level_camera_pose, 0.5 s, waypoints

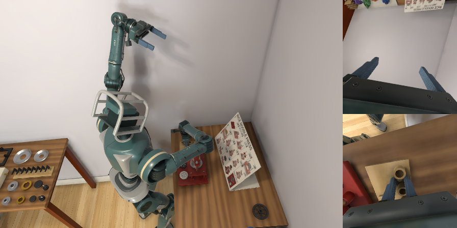R -34 1406 988, 1 100 1, -3 -1 100, 23. L -119 543 955, 82 39 -42, 42 10 90, 110. Base. Camera 2212, -8 73 67, 99 10 0
R492852497501600501497499600023 L470636489582539458542510590110 B500500500

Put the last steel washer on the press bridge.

R492852497501600501497499600000
